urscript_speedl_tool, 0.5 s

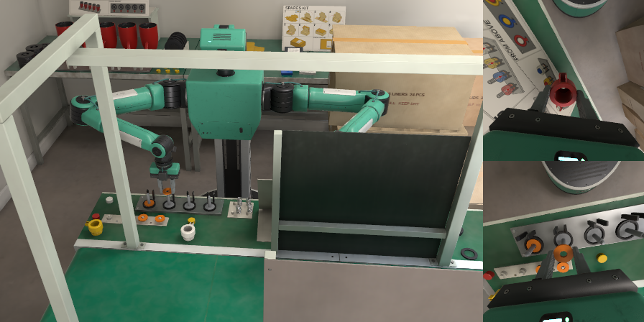R -321 1198 1558, -1 100 -1, 100 0 -9, 37. L 358 1169 1532, 1 100 0, 71 0 71, 52. Base. Camera 1293, -1 56 83, 100 2 0

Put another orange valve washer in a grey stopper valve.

speedl(in_tool([0.000, 0.001, 0.004, 0.00, 0.00, 0.00]), a=5) # right
rq_move(254) # right
speedl(in_tool([0.210, -0.191, -0.010, 0.00, 0.00, 1.39]), a=5) # left
rq_move(158) # left
set_base([0.000, 0.000, 0.000])
